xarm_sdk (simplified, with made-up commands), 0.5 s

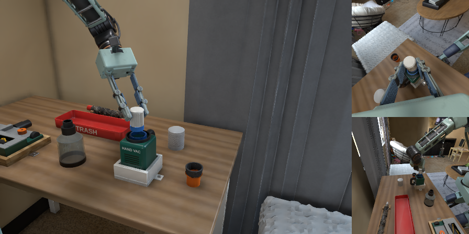R 458 -43 195, -18 -68 -71, -97 25 0, 36. Base. Camera 31 -532 448, 72 58 -39, 64 -77 3
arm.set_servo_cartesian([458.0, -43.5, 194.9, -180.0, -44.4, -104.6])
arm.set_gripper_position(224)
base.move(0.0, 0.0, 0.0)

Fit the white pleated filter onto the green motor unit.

arm.set_servo_cartesian([459.8, -43.8, 175.1, -180.0, -44.4, -104.5])
arm.set_gripper_position(205)
base.move(-0.2, 0.1, 0.0)
